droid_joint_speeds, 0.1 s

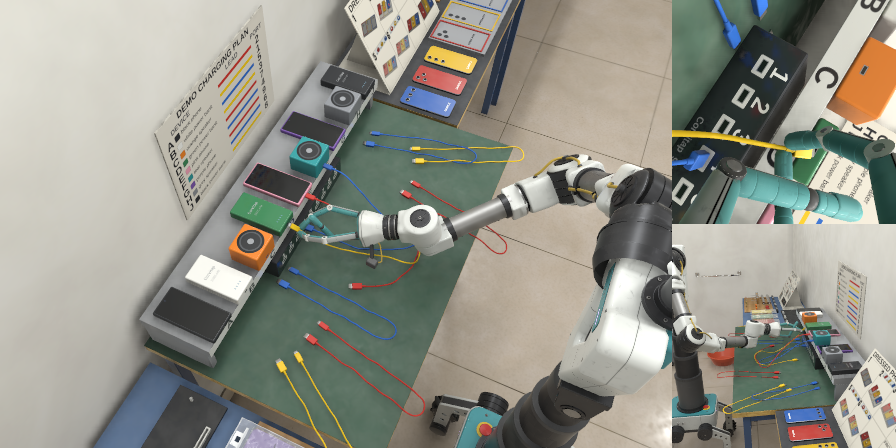R joints 19 44 -55 96 -47 -24 97, 674 -135 97, 91 31 -26, 25 6 97, 33, tips 0 53 154, 7 3 198, -7 3 198. Torso joints 433. Base. Camera 223 572 1385, 25 -49 -83, -90 -44 -1

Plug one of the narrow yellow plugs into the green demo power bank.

[0.25, 0.12, -0.30, 0.22, 0.66, -0.28, -0.23, 0.90, 0.000, 0.000, 0.000, 0.000, 0.000, 0.000, 0.000, 0.000, 0.000, 0.000, 0.000, 0.000, 0.00]
